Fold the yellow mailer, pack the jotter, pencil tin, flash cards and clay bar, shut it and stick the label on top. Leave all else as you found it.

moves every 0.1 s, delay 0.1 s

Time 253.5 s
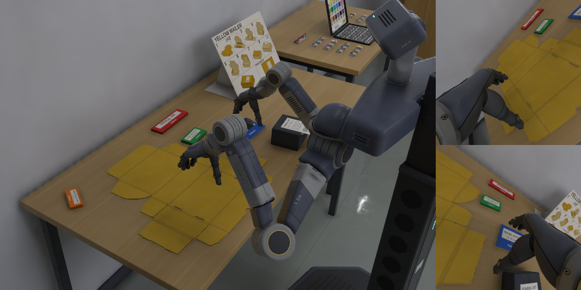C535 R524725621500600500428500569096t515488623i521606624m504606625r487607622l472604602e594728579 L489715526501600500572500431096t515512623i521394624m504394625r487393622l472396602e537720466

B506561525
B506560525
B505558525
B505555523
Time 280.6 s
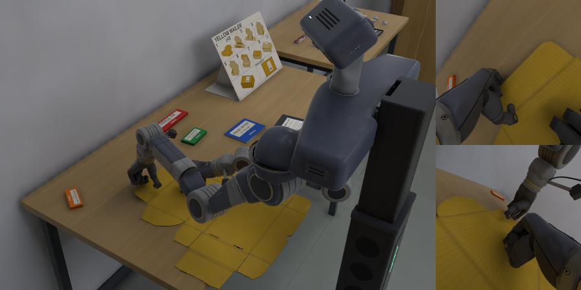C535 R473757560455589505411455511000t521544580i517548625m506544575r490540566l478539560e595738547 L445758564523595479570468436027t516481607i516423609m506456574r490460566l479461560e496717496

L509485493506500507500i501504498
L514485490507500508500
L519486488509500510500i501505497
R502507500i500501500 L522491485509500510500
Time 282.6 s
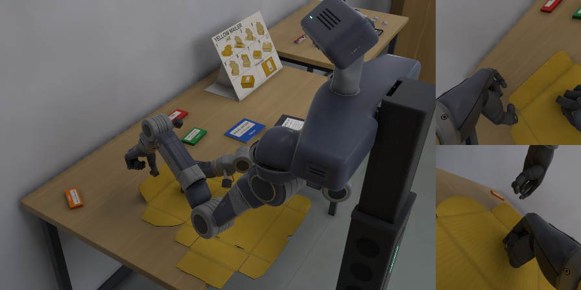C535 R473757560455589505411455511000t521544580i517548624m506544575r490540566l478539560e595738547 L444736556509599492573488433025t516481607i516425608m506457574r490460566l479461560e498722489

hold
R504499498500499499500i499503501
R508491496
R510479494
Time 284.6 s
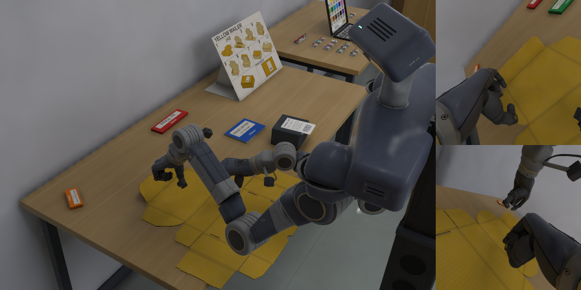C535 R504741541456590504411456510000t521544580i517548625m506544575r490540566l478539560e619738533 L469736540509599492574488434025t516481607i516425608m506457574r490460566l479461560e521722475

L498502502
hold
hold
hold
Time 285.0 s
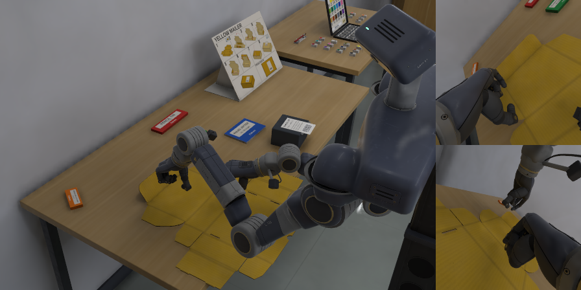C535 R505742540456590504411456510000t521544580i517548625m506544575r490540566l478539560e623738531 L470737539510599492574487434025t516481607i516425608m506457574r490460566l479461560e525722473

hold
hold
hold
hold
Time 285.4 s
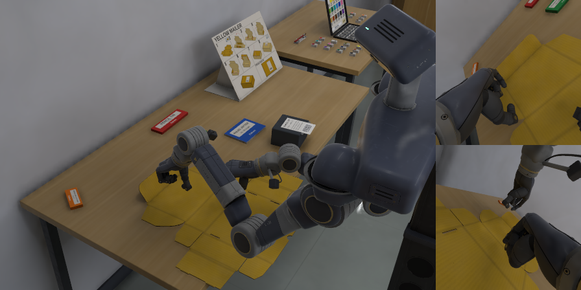C535 R506742540456590504411456510000t521544580i517548625m506544575r490540566l478539560e623738531 L471736538509599492574487434025t516481607i516425608m506457574r490460566l479461560e525722473

hold
hold
R520500491500492499500 L487504492498501498500
R539501483501484498500 L473510486495503495500
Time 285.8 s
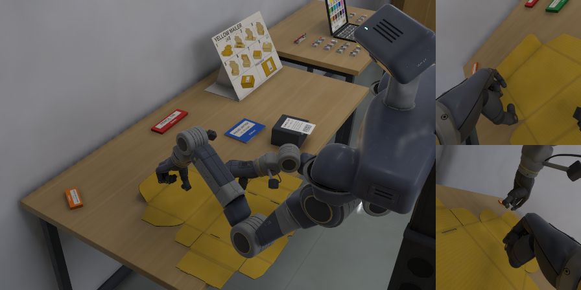C535 R506742539456590503410456508000t521544580i517548625m506544575r490540566l478539560e623738531 L470737538510599491574487434025t516481607i516425608m506457574r490460566l479461560e525722473

R545501481501482498500 L468512484494503494500
R545502481501482497500 L468512484494503494500
R545502481501482497500 L467512484494503494500
R545502480501481497500 L468512486495503495500
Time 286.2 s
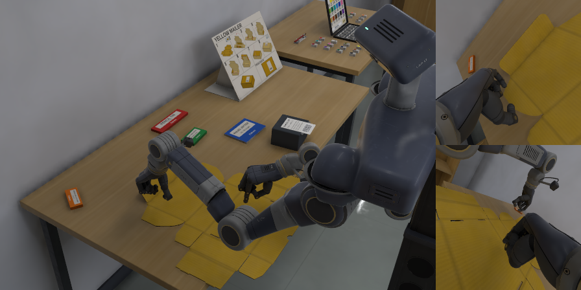C535 R526743531460591494410460483000t521544580i517548625m506544575r490540566l478539560e637735524 L456742531519596481569473432025t516481607i516425608m506457574r490460566l479461560e517716473

R545502480500481497500 L476514494496502497500
R545502480500481497500 L484517503497501498500
R546502481501481497500 L491520511
R543505482501483497500 L496521515
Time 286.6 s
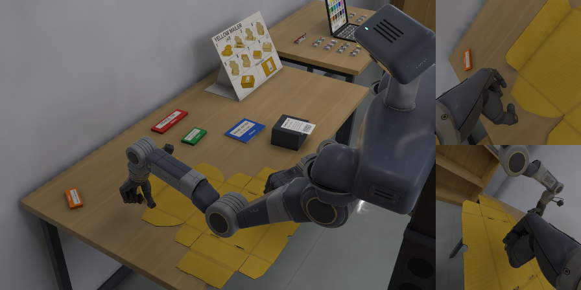C535 R546744523467593484417463458000t521544580i517548625m506544575r490540566l478539560e650730519 L446749529524594475565465432025t516481607i516425608m506457574r490460566l479461560e509706476

R528518487500488497500 L499520510
R512530494 L500518503
R503522498 L500511500
R501508499
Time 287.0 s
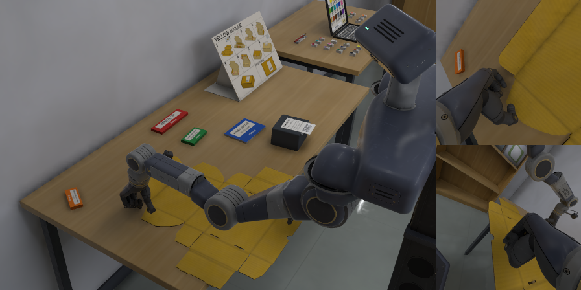C535 R556753518472594480422466447000t521544580i517548625m506544575r490540566l478539560e659724516 L445758533524594475565465432025t516481607i516425608m506457574r490460566l479461560e508703478

hold
L502499499
R501499500
hold
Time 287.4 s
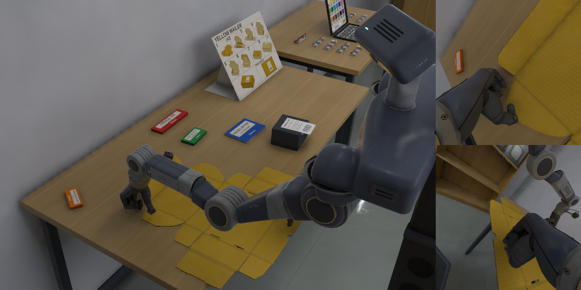C535 R556753518472594480422466447000t521544580i517548625m506544575r490540566l478539560e659724516 L445758533524594475565466432025t516481607i516425608m506457574r490460566l479461560e508704478

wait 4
L501499499
hold
hold
R501506500
R501511500500499501500
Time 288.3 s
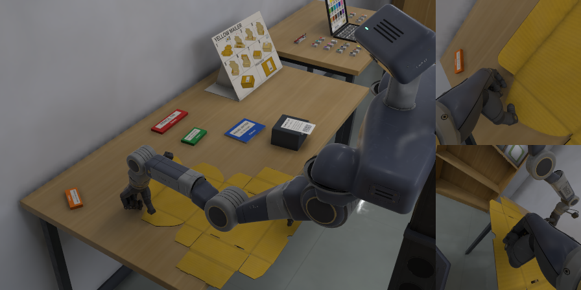C535 R556753519472594481422466447000t521544580i517548625m506544575r490540566l478539560e659724516 L445758533524594475565466432025t516481607i516425608m506457574r490460566l479461560e509704478

R501512499
R500510499
R500509499
R501509500
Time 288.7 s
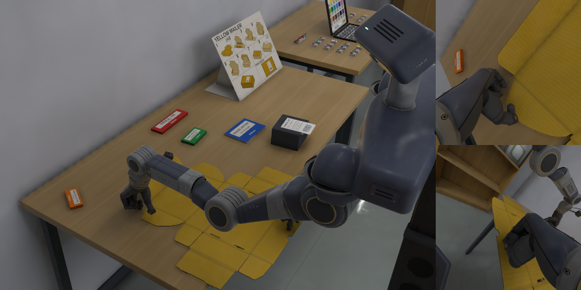C535 R556758518471594480423465446000t521544580i518548625m506544575r490540566l478539560e659724516 L445758533524594475565466432025t516481607i516425608m506457574r490460566l479461560e509704478

R501506500i499500500
L502499499
L506499497
Ri500499500 L512499495500501500500
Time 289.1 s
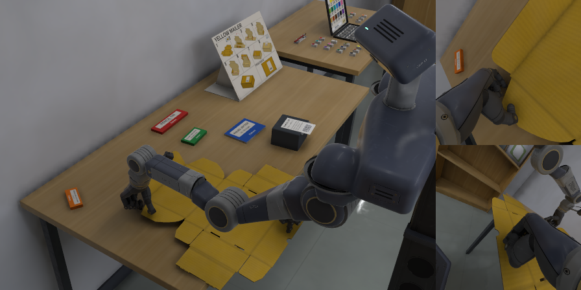C535 R556760519471594480423465446000t521544580i517548625m506544575r490540566l478539560e660724516 L445758532524594475565466432026t516481607i516425608m506457574r490460566l479461560e509704478

L514499494
L513500494
L508500496
hold
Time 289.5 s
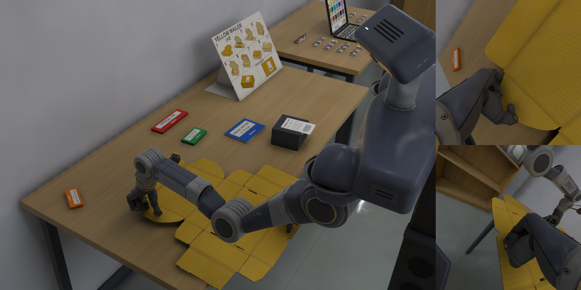C535 R556760519471594480423465446000t521544580i517548625m506544575r490540566l478539560e660724516 L450758530523594475565466432026t516481607i516425608m506457574r490460566l479461560e512711475

hold
R501496499 Lm500499500
R501491499
R500489499 Li500501499
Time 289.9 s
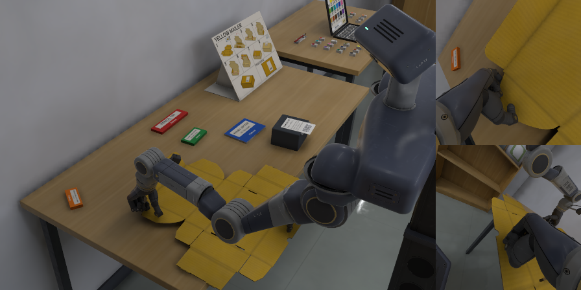C535 R556759518472594480423465446000t521544580i517547624m506544575r490540566l478539560e660724516 L451758530523594475565466432026t516481607i516424608m506456574r490460566l479461560e513711475

R500488500
R497481501 L501499499
R491476503500501500500 Lm500501500
R478483507500502500500
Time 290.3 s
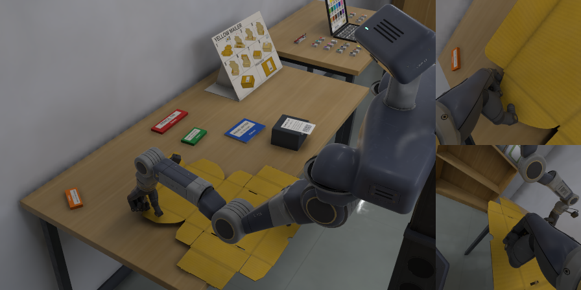C535 R554751519471594481423465447000t521544580i517547624m506544575r490540566l478539560e657726517 L451758530523594475565466432026t516481606i516425607m506456574r490460566l479461560e513711475

R466493511500502501500
R460497513499502502500
R459498514499503502500
R460497514499503501500
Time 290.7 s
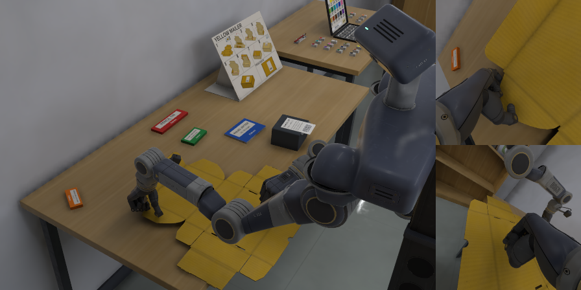C535 R539749524469593480422464449000t521544580i517547624m506544575r490540566l478539560e644733522 L451758530523594475565466432025t516481606i516425607m506457574r490460566l479461560e513711475

R463499512500503501500 Lm500500501
R475510508
R489521504500501501500
R498520501 Lm500499500
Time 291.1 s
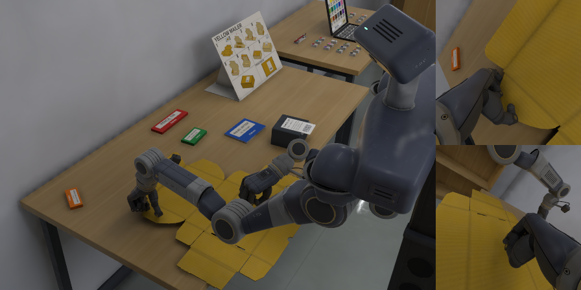C535 R525752529468593481420463452000t521544580i517547624m506544575r490540566l478539560e629737527 L451758530523594475565466432025t516481606i516425607m506457575r490460566l479461560e513711475

R501514500 Li500499500
R501511500
R501510499
R501508499
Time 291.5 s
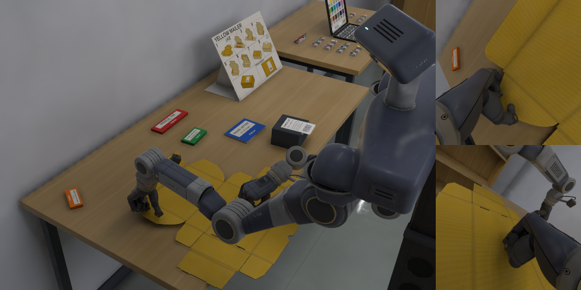C535 R525757529467592481421462453000t521544580i517547624m506544575r490540566l478539560e630737527 L451758530523594475565466432026t516481606i516424607m506456575r490460566l479461560e513711475

Li500501500
hold
Ri500501500
L501498500501500500500i500501500
L501490499503502502500m499500500
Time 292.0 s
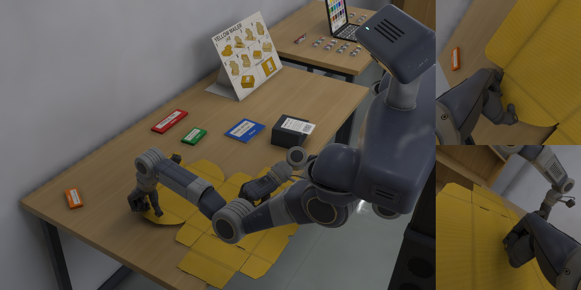C535 R525757529466592481421461453000t521544580i517547624m506544575r490540566l478539560e631737527 L451758530523594475565466432026t516481606i516424608m506456575r490460566l479461560e513711475

Ri499503501 L502482497505504505500i500501500
Ri499504502 L504479496506503506500
L504479496506503505500m500501500
Ri500501500 L505480496506503505500
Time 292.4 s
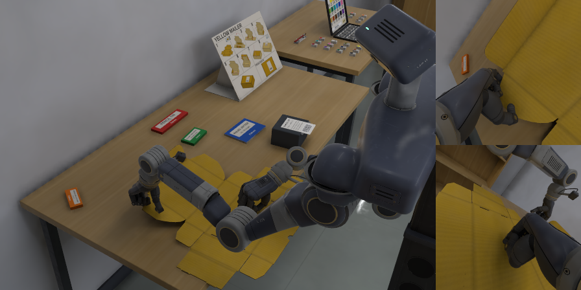C535 R525757529466592481421461453000t521544580i517547624m506544575r490540566l478539560e631737527 L452751529516597482564476427026t516481606i516424608m505456575r490460566l479461560e515715472

L506480495507502505500i500502499
Ri500502501 L506480495507502505500
L507479494506503505500m501500500
L511475491508503506500m501499500
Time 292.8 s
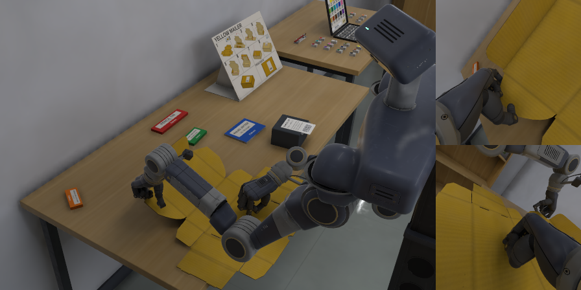C535 R525757529466592481421461453000t521544580i518546624m506544575r490540566l478539560e630737527 L454742528507599491562489423026t516481606i516424608m506457574r490460566l479461560e519720468

Ri499503501 L515471488510503507500
R501508499 L520469485512504508500
L525468482513505509500i500502498
L528470480514506509500
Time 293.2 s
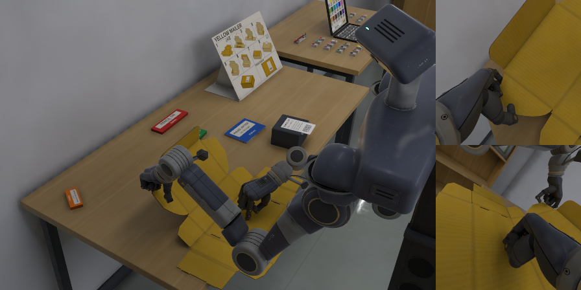C535 R525757529467592480421461453000t521544580i517547624m506544575r490540566l478539560e630737527 L463728522493599510557512418026t516481606i516424608m507456574r490460566l479461560e528728461

Ri499503501 L531474478514507508500
L533478476513509507500
L535482475512510506500
L537487474511511505500
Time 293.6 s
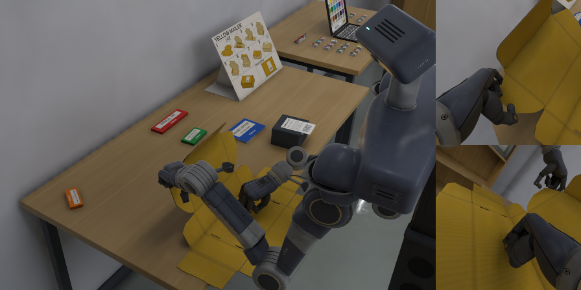C535 R525757529467592480421461453000t521544580i517548624m506544575r490540566l478539560e630737527 L475719514484595528545532417026t516481606i516424607m507456574r490460566l479461560e537734454

L538492473511512504500i500503499
L539498473512513504500
L536502475511512503500
Ri499503501 L522502485507507501500m499501500
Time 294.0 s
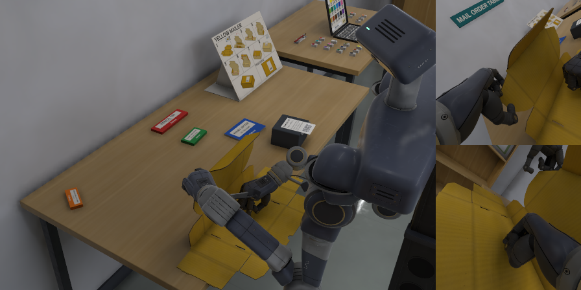C535 R525757529467592480421461453000t521544580i517548624m506544575r490540566l478539560e630737527 L492716503484587547527550418026t516481606i516425607m507456574r490460566l479461560e554738446

L504501497502502500500
L484499511495496498500i500501500
L469498522490491496500
L463501526489489495500m501499501
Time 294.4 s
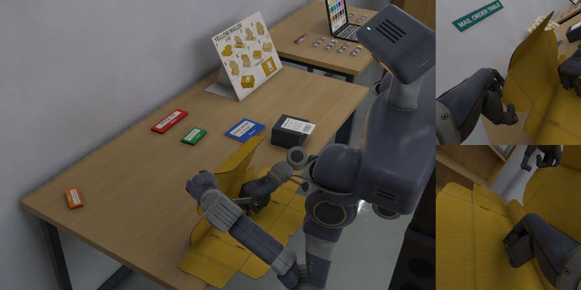C535 R525757529466592481421461453000t521544580i517548625m506544575r490540566l478539560e630737527 L491715504484587546528549417025t516481607i516426607m506457574r490460566l479461560e557738445

L462506526488489495500
L464510524488489495500
L466513521489490495500i500499500
L466513515490491495500
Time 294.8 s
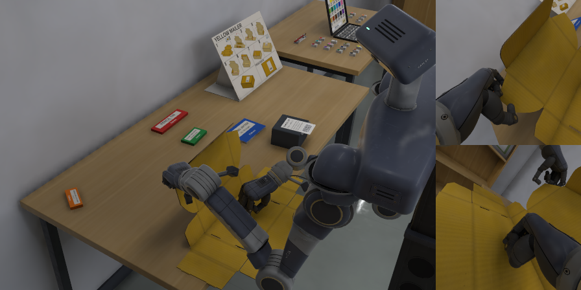C535 R525757529467592481421461453000t521544580i517548624m506544575r490540566l478539560e630737527 L474718514486595527545531416025t516481607i516426607m507456574r490460566l479461560e539734453

L465511507492492495500
L464505496494495496500
L464499484495497498500
L466493475
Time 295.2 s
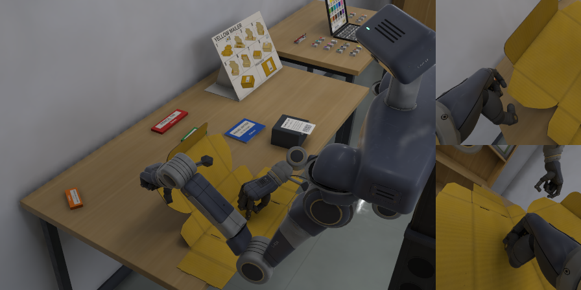C535 R525757529467592480421461453000t521544580i517548624m506544575r490540566l478539560e630737527 L459722514491598515554518418026t516481607i516425607m507456575r490460566l479461560e527729458

Ri499504501 L470490472
L482493482
L494497494
hold
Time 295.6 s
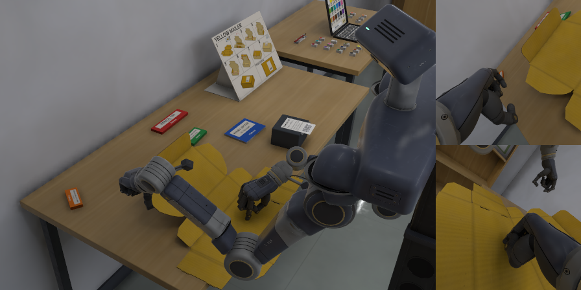C535 R525757529467592481421461453000t521544580i517547624m506544575r490540566l478539560e630737527 L449719505491599514555517418026t516481607i516425607m507456575r490460566l479461560e519724457

Ri499505502 L501500500
R501506499i499506502 L502500499
R501499499i499505501 L504498495
R500489499i499504501 L507495490
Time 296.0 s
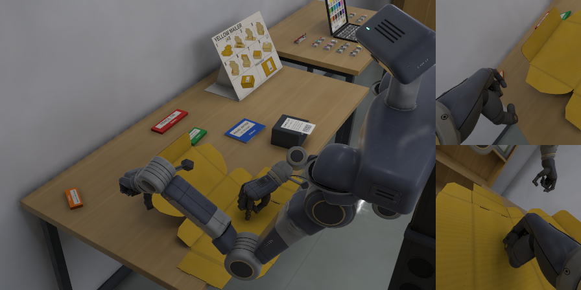C535 R525757529467592481421462453000t521544580i517549625m506544575r490540566l478539560e630737527 L449719504491599514555517418026t516481607i516425607m507456575r490460566l479461560e519724457

R500473499i499503501 L510494487
R502462499i500497499 L511493487
R503459499i501496499 L511493488
R502460500500499500500i501496499 L510494488
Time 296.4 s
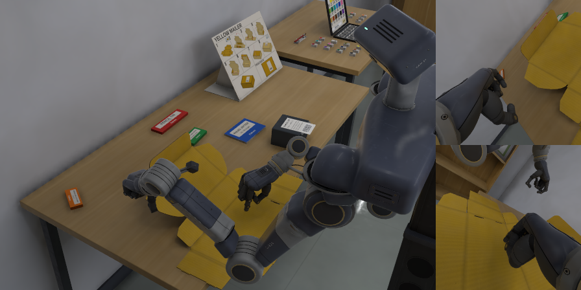C535 R525745528468593481420462453000t521544580i517551625m506544575r490540566l478539560e627738528 L453716499490599514555517418026t516481607i516425607m507456575r490460566l479461560e521725456

R501460500 L509495488
R501463500 L509495489
R501477500 L506496493
hold
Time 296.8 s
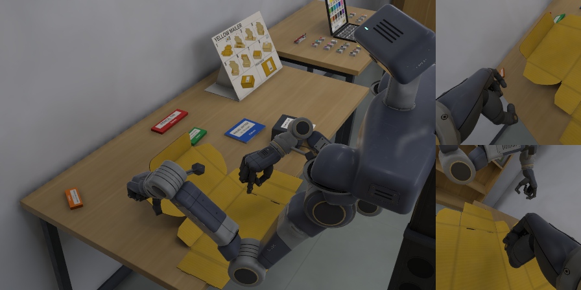C535 R525729528468593481421462452000t521544580i517548625m506544575r490540566l478539560e618738531 L457714494491599514555517418026t516481607i516425607m507456575r490460566l479461560e521726454

hold
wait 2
Li500499501
Lt501502504i500496506m499501504r500500501
Lt502509513i500487515m499499520r500502511l500501504
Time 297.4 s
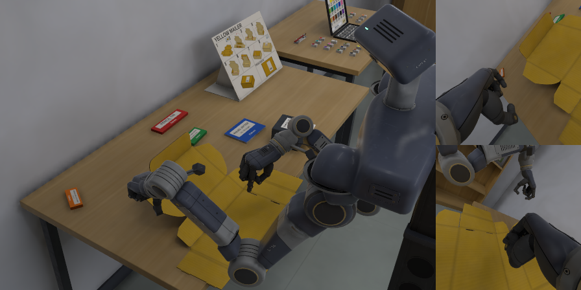C535 R525728529468593481421462452000t521544580i517548625m506544575r490540566l478539560e616738532 L457714494491599514555517418026t516482607i516424608m507456575r490460566l479461560e521726454

Lt503520516i502477516m498478541r498488540l501500525
Lt498526512i504476509m498445544r497454553l497477545
Lt498521504i505485502m499447528r497436540l491443539
Lt498510500i503494499m500464508r499447514l492438516
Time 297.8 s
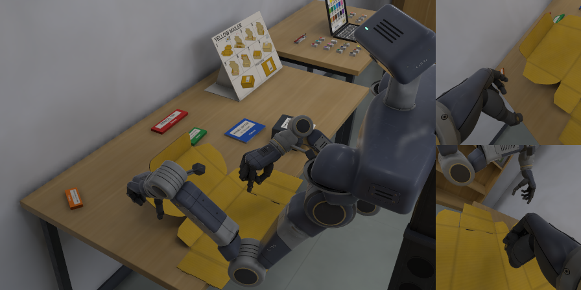C535 R525728529468593481421462452000t521544580i517548625m506544575r490540566l478539560e616738532 L457714494491599514555517418081t517505624i519397625m504421624r487434618l477451599e521726454

Lt499504499m500483500r501478500l497462498
Lm500491499r500490498l500484494
Lr500495499 B499500500
Ll500496498 B490500500
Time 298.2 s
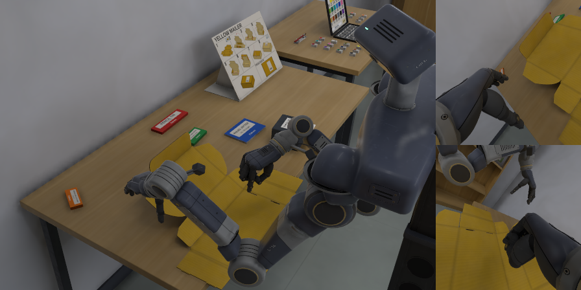C535 R525728528468593481421462452000t521544580i517548625m506544575r490540566l478539560e616738532 L457714494491599514555517418096t515512623i521396625m504395625r487395622l472398604e521726454

R502499499 B475500501
L504497497500500500500 B461501501
R506497496 B454501501
B455501501
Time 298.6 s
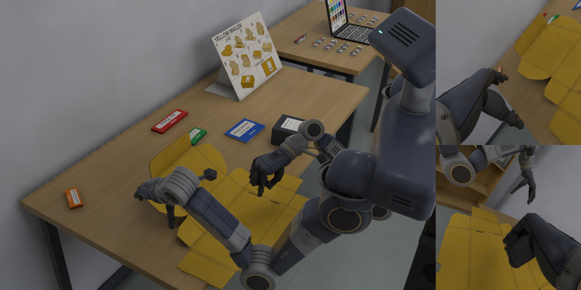C535 R536728522468593480421463452000t521544580i517548625m506544575r490540566l478539560e625738526 L467714487491599513555516418096t515512623i521396625m504394625r487393621l472395602e529726448

L500501501 B464500502
B480500501
hold
hold
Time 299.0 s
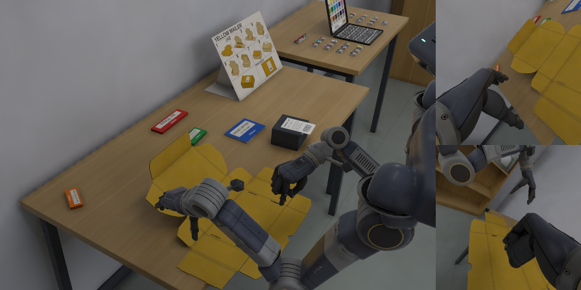C535 R548728513467593481421462451000t521544580i517548625m506544575r490540566l478539560e637738518 L479714478491599514555517418096t515512623i521396625m504394625r487393621l472395602e543726439

hold
hold
hold
hold
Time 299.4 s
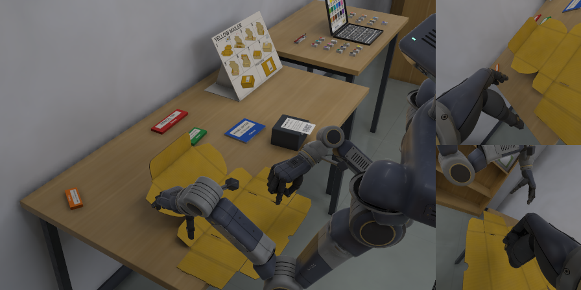C535 R546728514468593480421463452000t521544580i517548625m506544575r490540566l478539560e637738518 L477714480491599513555516418096t515512623i521396625m504394625r487393621l472395602e542726440

hold
hold
L500500501
hold
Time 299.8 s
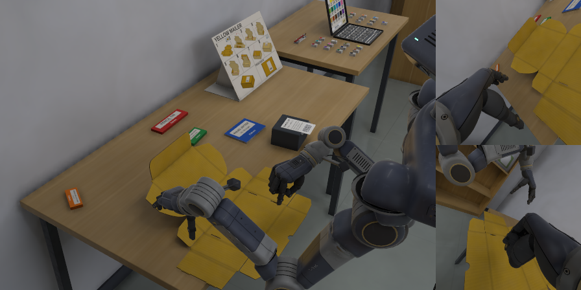C535 R546728514468593481421463451000t521544580i517548625m506544575r490540566l478539560e637738518 L478714479491599514555516418096t515512623i521396625m504394625r487393621l472395602e542726440

R502502499 L502501499
R502508500e499509500 L502508499e500509500
R501516500e498518501 L501516500e499517500
R500522500e499521501 L500522500e500521500
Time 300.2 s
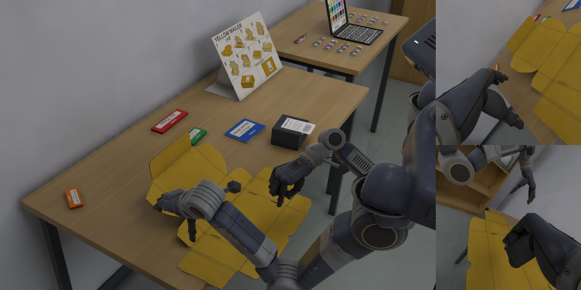C535 R546731514468593481421463451000t521544580i517548625m506544575r490540566l478539560e637740518 L478717479491599514555516418096t515512623i521396625m504394625r487393621l472395602e543728440

R500522500e501520500 L500522500e501521500
R501519500e499520500 L502518500e499520500
R501511500e496516501 L502511500e497514501
R501503500
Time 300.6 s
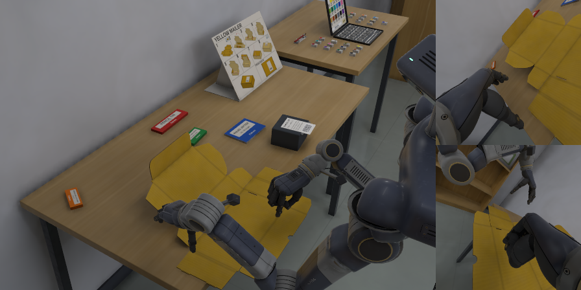C535 R546740514468593480421463451000t521544580i517548625m506544575r490540566l478539560e638749518 L478727479491599514555516418096t515512623i521396625m504394625r487393621l472395602e543737440

hold
hold
hold
hold
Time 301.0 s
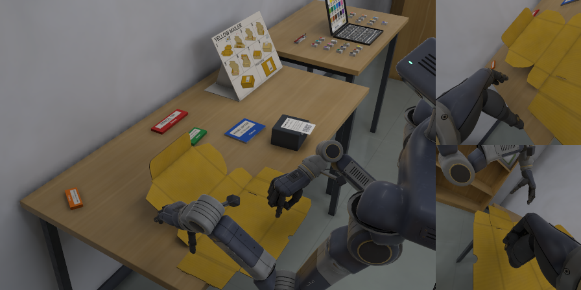C535 R546740514468593481421462451000t521544580i517548625m506544575r490540566l478539560e637751518 L478727479491599514555516418096t515512623i521396625m504394625r487393621l472395602e542738440

R495502505500499500500 L518503500507504501500t500494501i500506500m500507500r500507500l500505503
R490503510499498501500 L536507501513508502500t500489501i500511500m500513500r500512500l501509505
R489503512499497501500 L542509501515509503500t500487501i500512500m500513500r500512500l501509504
R488503513500497501500 L542509501515509502500t500487500i500511500m500513500r500512500l501509504
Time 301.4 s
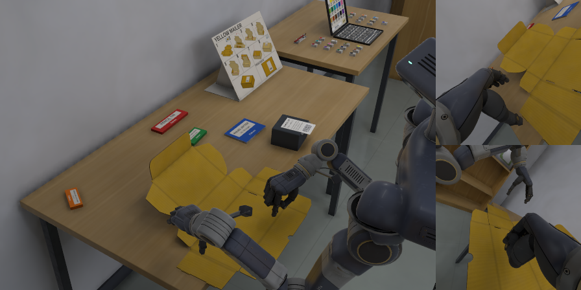C535 R543742517468592479422462450000t521544580i517548625m506544575r490540566l478539560e634751519 L488729480490596527548528417084t515504624i521406625m504403625r487402622l472402606e550743438

R488503513499497502500 L541509501515509502500t500488500i500513500m500512500r500512500l500507503
R488504512499497501500 L541509502516510502500t500487500i500512500m500512500r500512500l500513502
R488504512500497501500 L541509502516510502500t500487500i500512500m500512500r500512500l500513501
R488503512500497501500 L540509501515509502500t500489500i500512500m500512500r500512500l500511500
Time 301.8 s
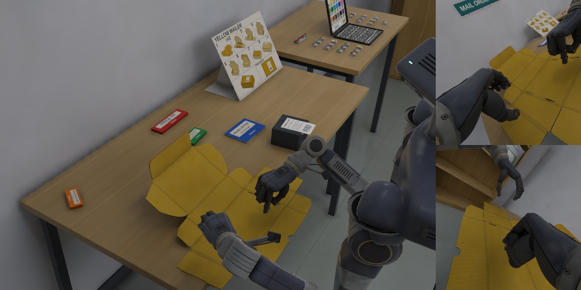C535 R537743522468592477425460447000t521544580i517548625m506544575r490540566l478539560e628750521 L506733482492586550535549420054t515488624i521420625m504418625r487417622l473416610e572750433

R488503512499498501500 L541510502515509502500t500491500i500511500m500512500r500512500l500510499
R488504512499498501500 L541510502515510502500t500491500i500505500m500505500r500505500l500509500
R488504512499497501500 L540510502515510502500t500498500i500503500m500505500r500505500l500504500
R488503512500497501500 L540510502516510502500t500497500m500502500l500502500
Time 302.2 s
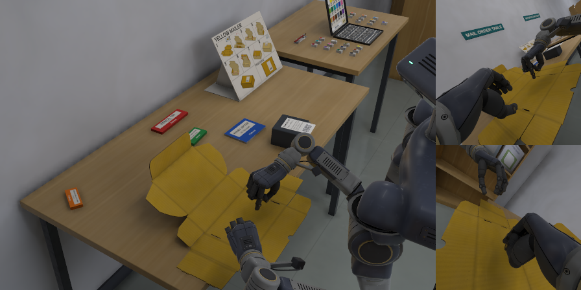C535 R530745528468591473429458444000t521544580i517548625m506544575r490540566l478539560e620748525 L526737484498570571520570432030t515476624i521432625m504431625r487429622l473429609e599749426

R488503512500498502500 L540510503516510502500t500497500i500503500m500501500l500501500
R488504512499498502500 L540509503515509502500t501487497i500507498m500503499
R491506510499498501500 L540509502515509502500t500497500i500501500m500501500
R494507507500498500500 L538511504515509502500t500502500i500497500
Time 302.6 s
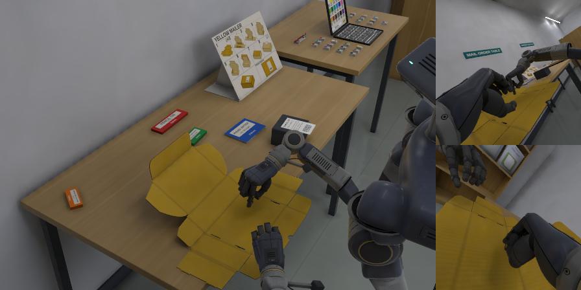C535 R525747533467590471431456442000t521544580i517548625m506544575r490540566l478539560e616746528 L542740486506554584510583446019t516469623i521437624m504433625r487432622l473430609e611745423

R497510503 L532519512510507502500
R499512500 L524527520504503501500m500499500
R501513499 L520532524501501500500
R501513500 L516532525
